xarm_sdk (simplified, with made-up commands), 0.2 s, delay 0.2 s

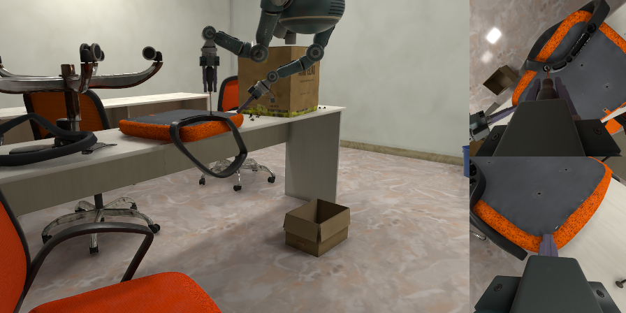R 304 131 832, 46 53 -71, 76 -65 0, 0. L 242 354 954, 0 1 -100, 51 86 0, 30. Camera -1031 1351 1075, 72 -64 -25, -67 -74 -1
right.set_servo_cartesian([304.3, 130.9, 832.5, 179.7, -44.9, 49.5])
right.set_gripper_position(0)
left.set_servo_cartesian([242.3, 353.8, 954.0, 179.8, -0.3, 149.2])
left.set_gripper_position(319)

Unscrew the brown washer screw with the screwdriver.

right.set_servo_cartesian([304.3, 131.0, 821.6, 179.7, -43.9, 49.5])
left.set_servo_cartesian([241.6, 354.0, 955.4, 179.7, -0.2, 91.5])
left.set_gripper_position(3)
